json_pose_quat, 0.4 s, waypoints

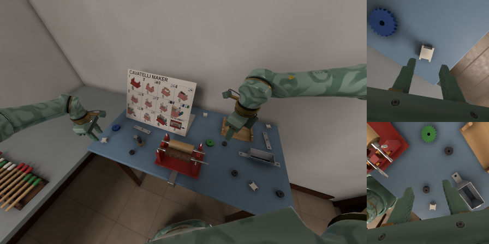R 392 -260 198, 1 2 -100, 54 -84 -1, 49. L 601 352 64, 1 0 -100, -99 12 -1, 41. Base. Camera 146 -15 586, 66 -13 -74, -19 -98 0
{"right": {"position": [0.392, -0.260, 0.198], "rotation": [0.008, -0.959, -0.284, -0.009], "gripper": 0.049}, "left": {"position": [0.601, 0.352, 0.064], "rotation": [0.003, -0.665, 0.747, -0.004], "gripper": 0.041}, "base": [0.000, 0.000, 0.000]}

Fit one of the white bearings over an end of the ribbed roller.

{"right": {"position": [0.393, -0.260, 0.198], "rotation": [0.007, -0.959, -0.284, -0.008]}, "left": {"position": [0.604, 0.345, 0.021], "rotation": [0.003, -0.657, 0.754, -0.004]}}
